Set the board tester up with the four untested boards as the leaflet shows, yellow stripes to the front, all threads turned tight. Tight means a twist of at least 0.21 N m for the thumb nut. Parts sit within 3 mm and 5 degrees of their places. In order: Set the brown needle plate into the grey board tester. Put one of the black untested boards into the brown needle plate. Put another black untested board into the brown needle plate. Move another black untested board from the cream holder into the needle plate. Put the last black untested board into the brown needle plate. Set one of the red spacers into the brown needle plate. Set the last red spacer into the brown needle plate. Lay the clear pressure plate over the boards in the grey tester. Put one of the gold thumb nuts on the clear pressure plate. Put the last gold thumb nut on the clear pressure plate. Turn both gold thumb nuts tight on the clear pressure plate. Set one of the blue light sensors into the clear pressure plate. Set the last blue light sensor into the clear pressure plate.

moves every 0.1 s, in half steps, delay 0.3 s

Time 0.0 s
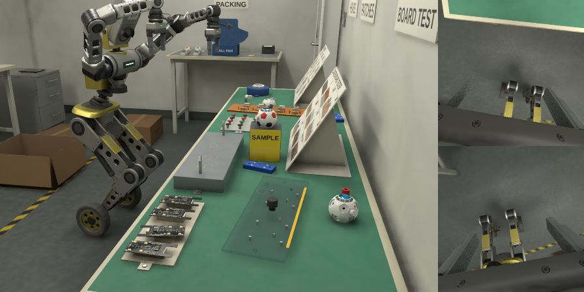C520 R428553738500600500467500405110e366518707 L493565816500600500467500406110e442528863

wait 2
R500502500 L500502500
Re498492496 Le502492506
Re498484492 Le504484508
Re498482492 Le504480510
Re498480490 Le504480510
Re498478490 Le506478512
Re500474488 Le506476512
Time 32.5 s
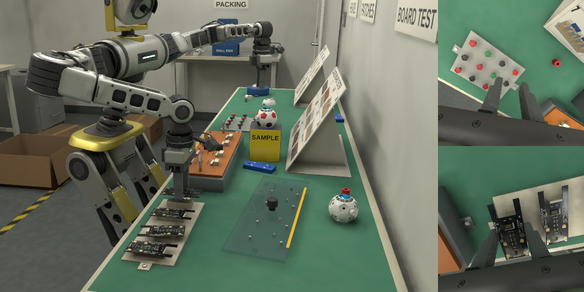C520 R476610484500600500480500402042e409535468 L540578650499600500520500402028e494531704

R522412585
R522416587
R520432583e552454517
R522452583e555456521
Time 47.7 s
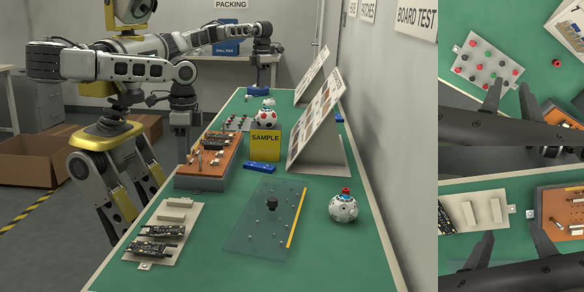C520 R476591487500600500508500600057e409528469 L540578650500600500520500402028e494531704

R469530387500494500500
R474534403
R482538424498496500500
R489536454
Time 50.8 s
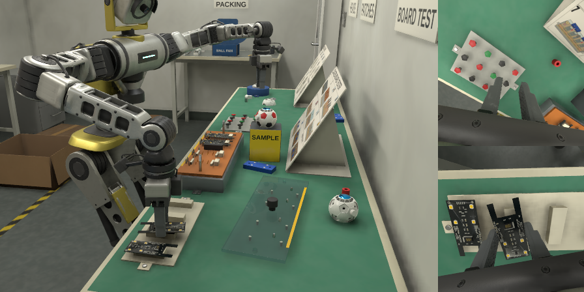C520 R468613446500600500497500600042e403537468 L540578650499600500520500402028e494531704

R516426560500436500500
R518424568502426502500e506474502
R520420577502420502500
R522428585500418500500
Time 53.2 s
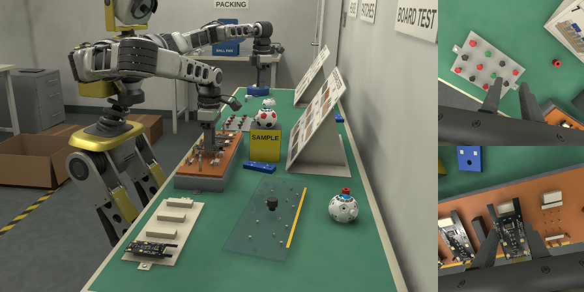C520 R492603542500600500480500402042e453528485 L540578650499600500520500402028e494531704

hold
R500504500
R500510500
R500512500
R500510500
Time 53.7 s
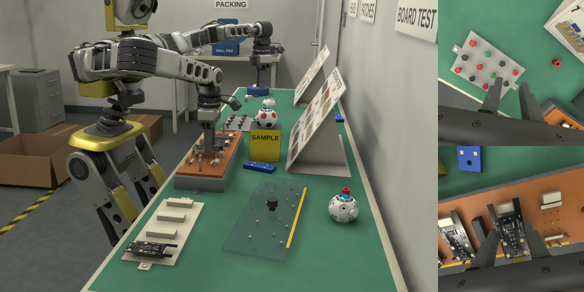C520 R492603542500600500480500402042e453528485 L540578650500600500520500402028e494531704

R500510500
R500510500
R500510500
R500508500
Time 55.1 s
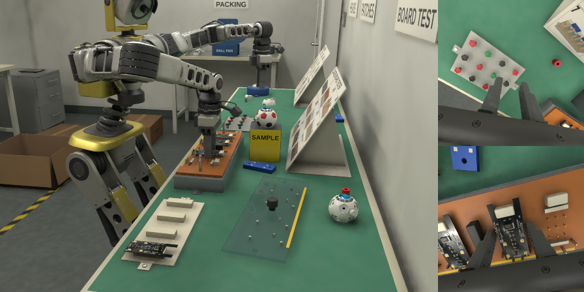C520 R492608542500600500480500402051e454530486 L540578650499600500520500402028e494531704

R500478498500502500500 L511518476500506498500
R498454496500504500503 L519536450500512498503
R497438480500516500500 L528552431500518500500
R491432462500530500500 L534562417500520500500
R484428438500550500500 L534568409500522500500
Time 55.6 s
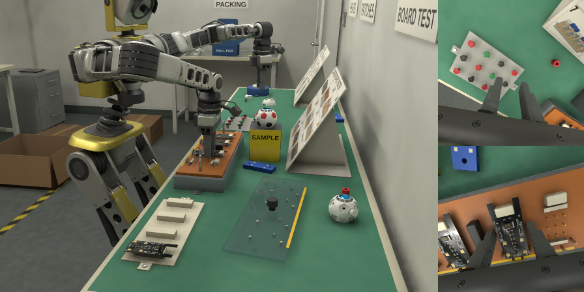C520 R492606542500600500479500402051e453530485 L541580648500600500518500402028e495531703

R476430419500566502500e421470462 L534570409500522500505
R476438413500570502500e419476466 L528568423500518498500
R476446415500570500503e421486472 L521562443498514498500
R474450407500574500500e421496476 L515548468498508500500
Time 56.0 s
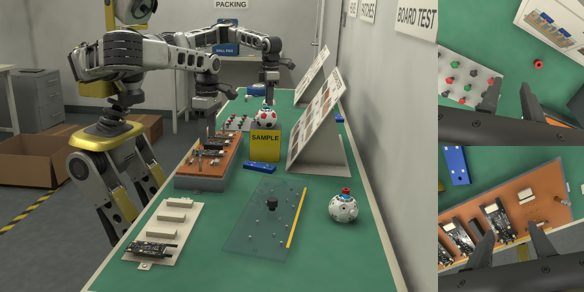C520 R490589531500600500451500413054e439521478 L549595628499600500501500400036e511529684

R473454397500578500500e420502480 L506532486500504500500
R471468389498582500500 L502516494500502498500
R469482385498582502500
R467494381500582502500
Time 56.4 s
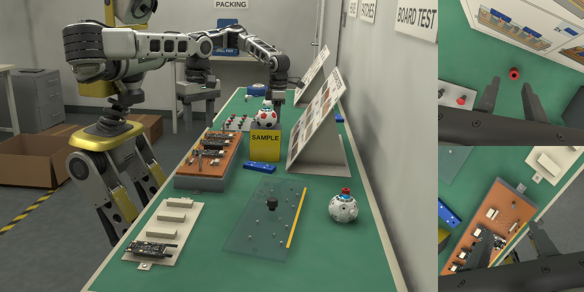C520 R485578514500600500416500446057e425520473 L553606618499600500493500400036e516532676

R467500379500582500500
R467504381498582500500
R469510383498582502500e464514499 L500500500
R471528387498582502500e476514499
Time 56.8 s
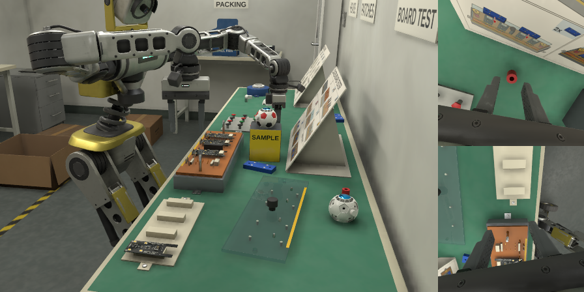C520 R478573488500600501400500506057e409524469 L553608617500600500492500400036e517533675

R473542395498582500500e480516499
R474552407498576500500
R478560415498570500500
R480568415498570500500
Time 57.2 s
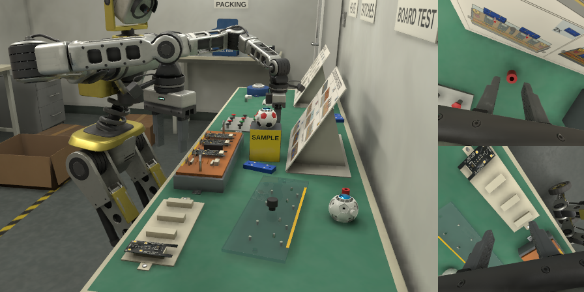C520 R471576462500600501424499565057e400529469 L553608617500600500492500400036e517533675

R478572413498574500500
R480572423498566500500
R486566440498552500500
R493552462498532500500
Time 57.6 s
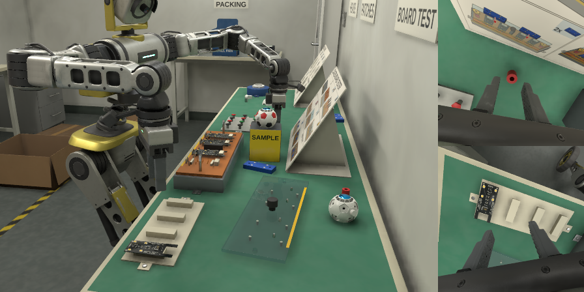C520 R466589442500600501471499596057e399532468 L553608617500600500492500400036e517533675

R498536482498514500500
R500518494
R500506500
hold
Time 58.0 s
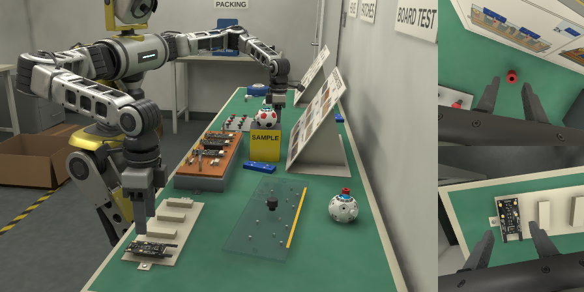C520 R462603429500600501512499599057e404535468 L553608617500600500492500400036e517533675

R500500500500500500500
hold
R502504502500502500500
R508528502500508500500
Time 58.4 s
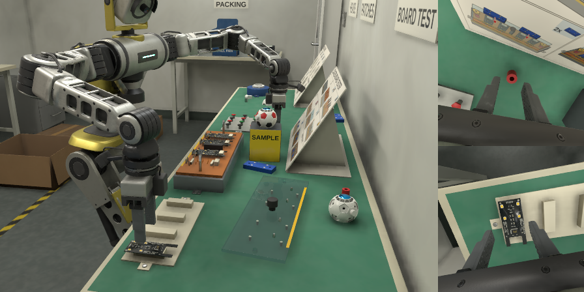C520 R462606428500600500513500599057e404536468 L553608617500600500492500400036e517533675

R514552502500512500500
R510552500500508500500
R502538500
R500518500
R500506500
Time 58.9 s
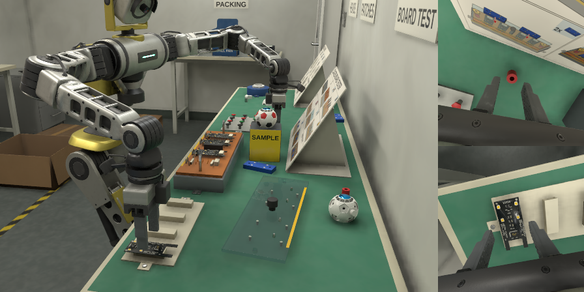C520 R464612428500600500519500598057e407537468 L553608617500600500492500400036e517533675

hold
R500500500500500500479
hold
hold
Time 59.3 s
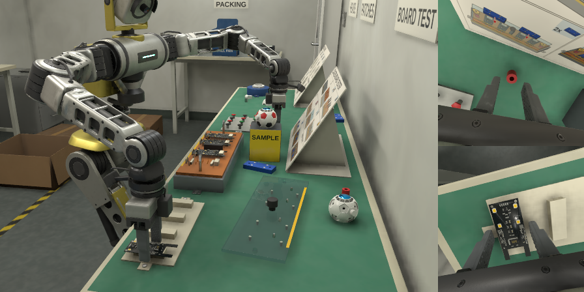C520 R464617428500600500520500598057e409539468 L553608617500600500492500400036e517533675

hold
R500500500500500500493
R500500500500500500504
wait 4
R502478508e494484502
R506454518
R509434536
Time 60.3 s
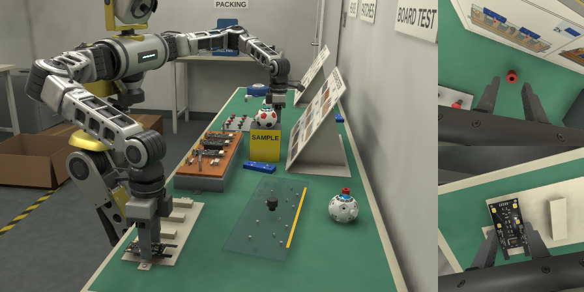C520 R464617428500600500520500598042e409539468 L553608617500600500492500400036e517533675

R515422554
R520414571
R522414583
R524422589
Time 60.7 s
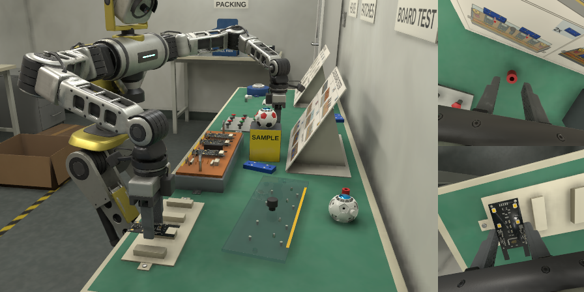C520 R466606434500600500520500598042e405535468 L553608617500600500492500400036e517533675

R526430595
R527448603
R529468609e516476502
R531486617
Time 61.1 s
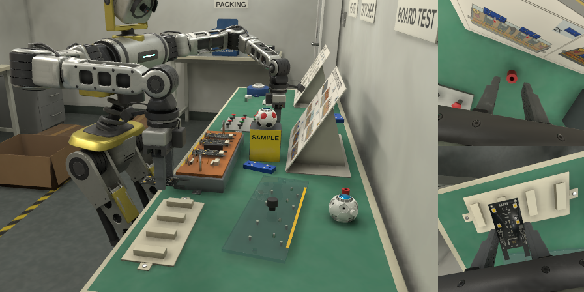C520 R471588453500600499520501598042e400532468 L553608617500600500492500400036e517533675

R533496621
R533506621
R533514619
R533526617e570476512
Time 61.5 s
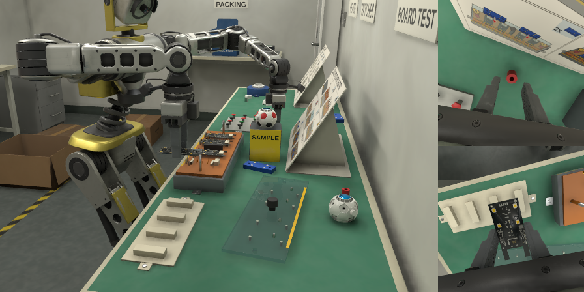C520 R478581481500600499520501598042e407526469 L553608617500600500492500400036e517533675

R531536615e580478518
R529544609
R528550597502498498500
R520554575
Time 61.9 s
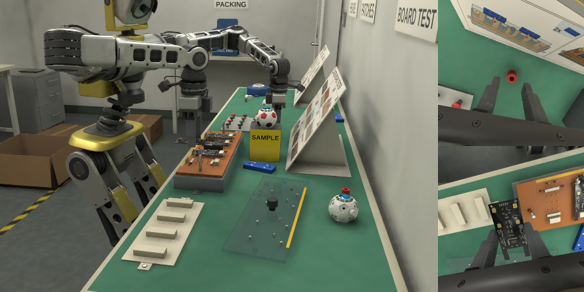C520 R484585504499600499520501598042e418522471 L553608617500600500492500400036e517533675

R513554550
R507548524
R504540508
R502522502
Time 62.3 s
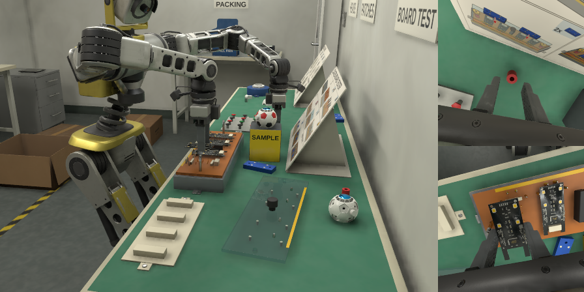C520 R488597523500600500519500598042e436522476 L553608617500600500492500400036e517533675

hold
R500500498
hold
hold
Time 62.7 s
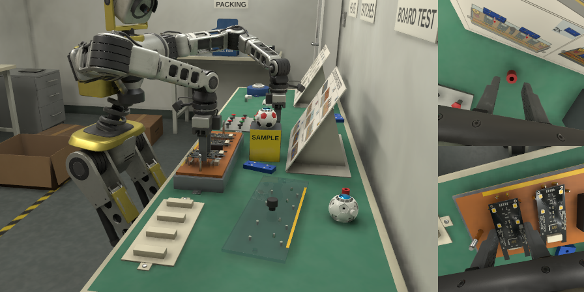C520 R489603525500600500519500598042e440525477 L553608617500600500492500400036e517533675

hold
R500502500
R500506500
R498510500
R498510500
R500508500
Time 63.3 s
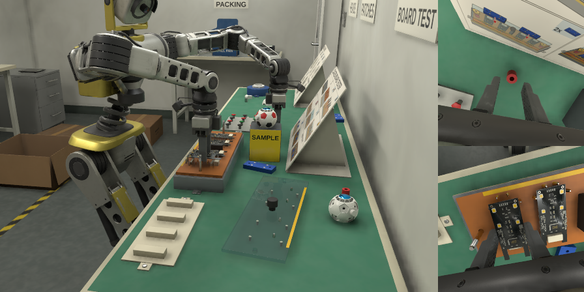C520 R489604525500600500519500598042e440526477 L553608617500600500492500400036e517533675

R500508500e504494504
R500510500e506498504
R500510500
R500508500
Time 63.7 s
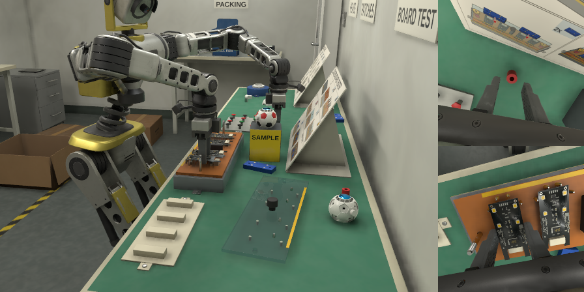C520 R489606525500600500519500598042e441526478 L553608617500600500492500400036e517533675

hold
hold
R500502500500500500510
R500502500500500500509
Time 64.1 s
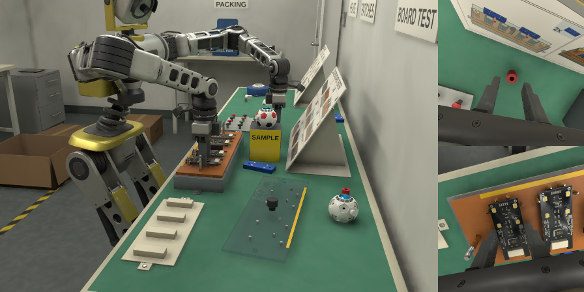C520 R489608525500600500519500598042e441527478 L553608617500600500492500400036e517533675

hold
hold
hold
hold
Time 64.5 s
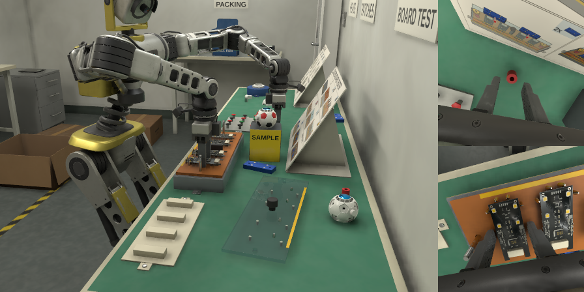C520 R489608525500600500519500598051e441527478 L553608617500600500492500400036e517533675

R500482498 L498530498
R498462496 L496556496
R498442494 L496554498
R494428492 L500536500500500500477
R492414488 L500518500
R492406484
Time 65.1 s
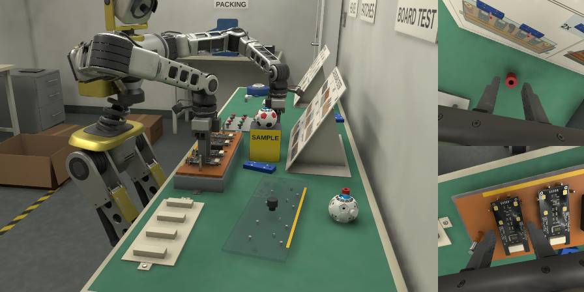C520 R489602524500600500519500598051e438524477 L553616616500600500492500400036e518536674

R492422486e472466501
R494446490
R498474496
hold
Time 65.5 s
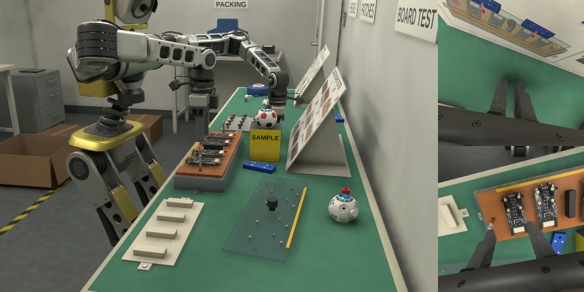C520 R487585522500600500519500598051e433519476 L553619616500600500492500400013e518537673

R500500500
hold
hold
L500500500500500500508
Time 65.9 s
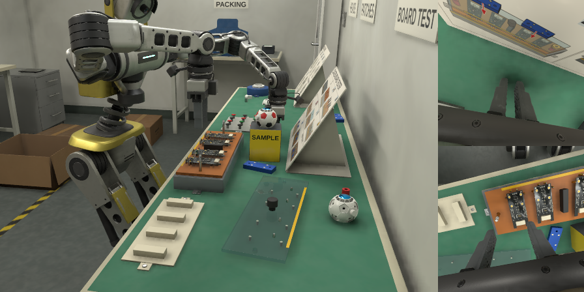C520 R487578521500600500519500598051e430515476 L553619616500600500492500400013e518538673

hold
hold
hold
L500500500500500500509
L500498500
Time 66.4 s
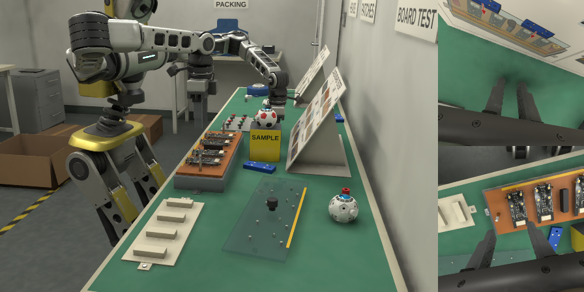C520 R487578521500600500519500598051e430515476 L553619616500600500492500400021e518538673

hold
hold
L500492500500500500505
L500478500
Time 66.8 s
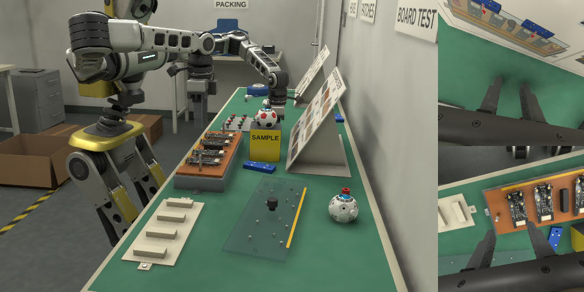C520 R487578521500600500519500598051e430515476 L553619616500600500492500400030e518538673

L500462500
L500448500
L500454500
L500478500
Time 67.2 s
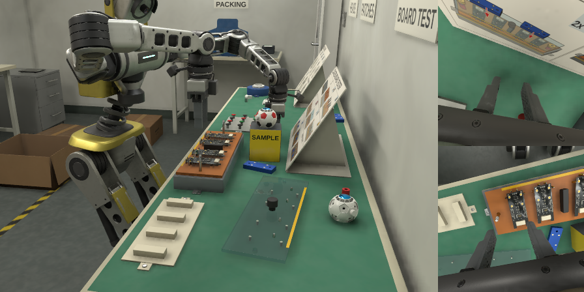C520 R487578521500600500519500598051e430515476 L553616616500600500492500400035e518537674

hold
L500500500
hold
L488500496
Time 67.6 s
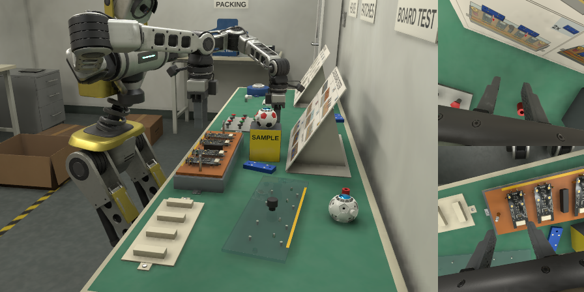C520 R487578521500600500519500598051e430515476 L553608616500600500492500400035e517533675

L468500487
L447500477
L429500468e500488498
L431500468
L445500477
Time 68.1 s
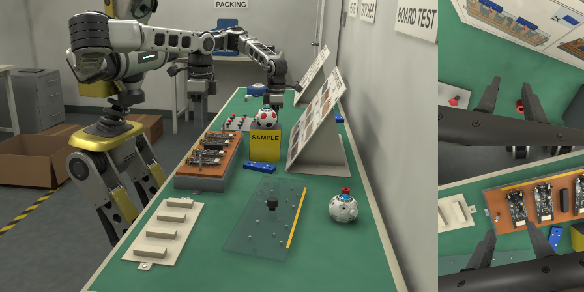C520 R487578521500600500519500598051e430515476 L548608614500600500492500400035e516533676

L464502485
L484500494
hold
hold
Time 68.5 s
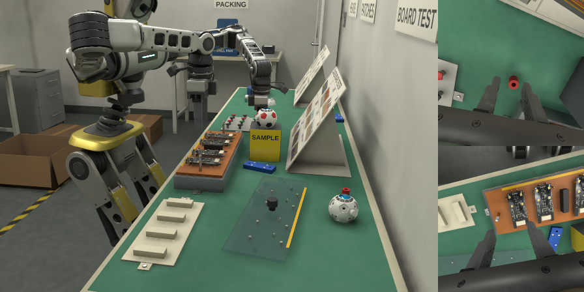C520 R487578521500600500519500598051e430515476 L536608609500600501492501400035e517532675

L500530498
L498558496
L498554498
L500534500
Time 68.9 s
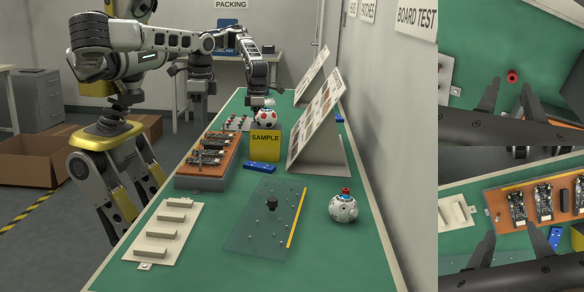C520 R487578521500600500519500598051e430515476 L534608608500600500492500400035e517531674

L500516500498498500500
hold
L500500500
L500500498500500500478
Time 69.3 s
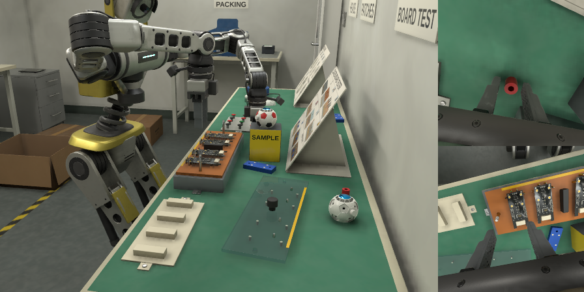C520 R487578521500600500519500598051e430515476 L533619607500600500492500400035e518536672

hold
L500500500
hold
hold
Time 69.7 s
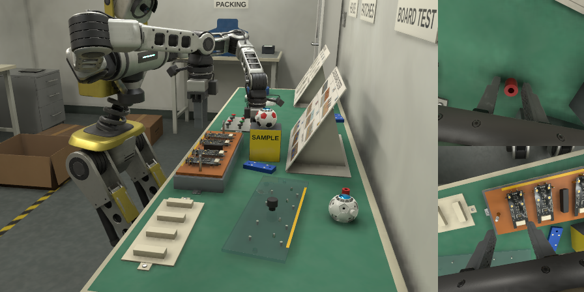C520 R487578521500600500519500598051e430515476 L533619607500600500493500400019e518537672

L500500500500500500494
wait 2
L492478498
L482456494
L464438487e496466502
L444428481
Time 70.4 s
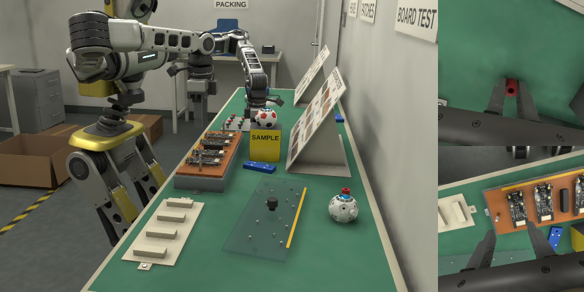C520 R487578521500600500519500598051e430515476 L533619607500600500493500400019e518537672

L433428476
L429434476
L429440476
L433448476
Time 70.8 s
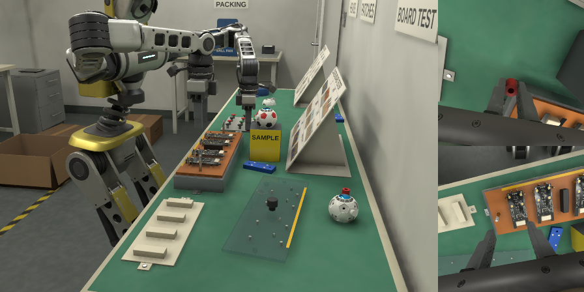C520 R487578521500600500519500598051e430515476 L524604604500600500493500400019e517530673

L448468481
L466486487
L484496494
hold
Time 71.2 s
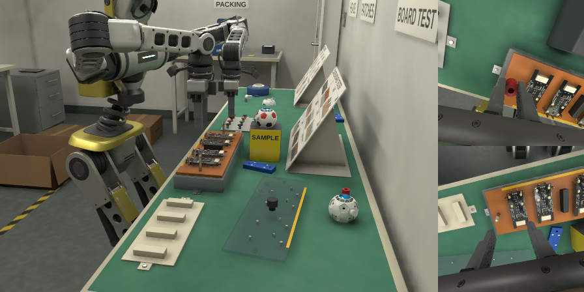C520 R487578521500600500519500598051e430515476 L509592598500600500493500400019e517523669

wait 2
L500502500
L498506500
L496508502
L494508502e500498498
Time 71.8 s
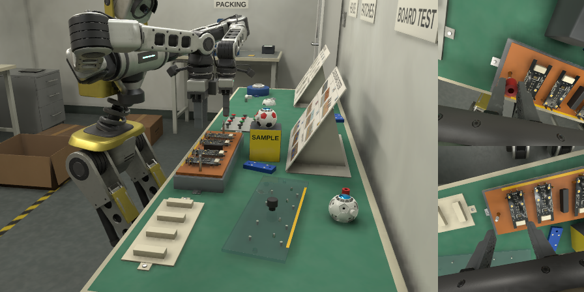C520 R487578521500600500519500598051e430515476 L505591597500600500493500400019e518522667

L496508500e500496496
L496508500
L496508500
L496510500
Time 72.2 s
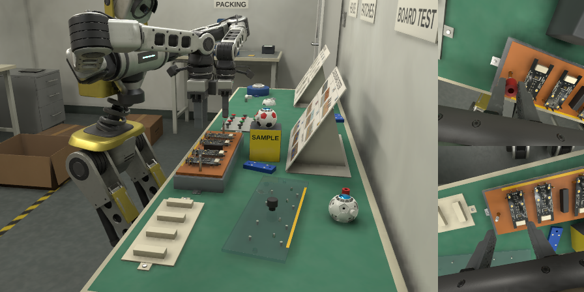C520 R487578521500600500519500598051e430515476 L505593597500600500493500400019e518522667

L496510500
L498510500
L500510500
L502512500
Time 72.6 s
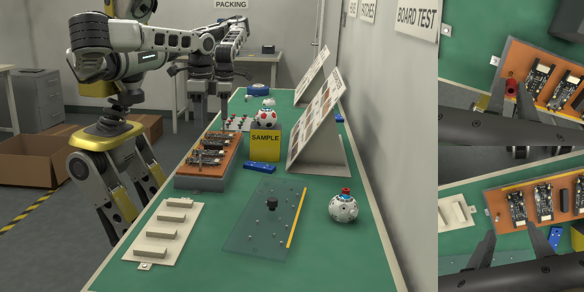C520 R487578521500600500519500598051e430515476 L504594597500600500493500400019e518523666

L502512500
L500510500
L500510500
L500510500
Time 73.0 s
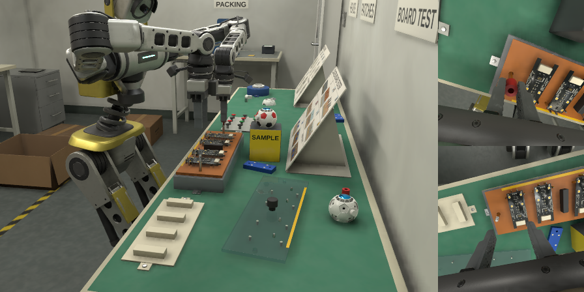C520 R487578521500600500519500598051e430515476 L504597597500600500493500400019e519524666

L500510500
L500510500
L500508500
hold
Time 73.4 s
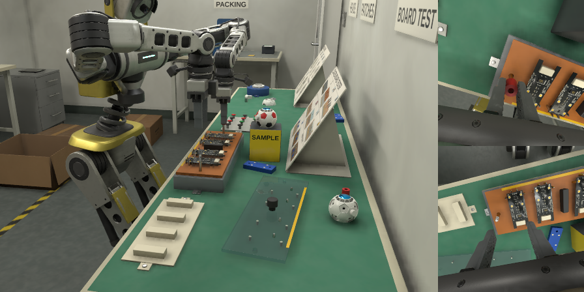C520 R487578521500600500519500598051e430515476 L504599597500600500493500400019e519525666

hold
L502504500
L502502500
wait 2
L502502502
L500502502
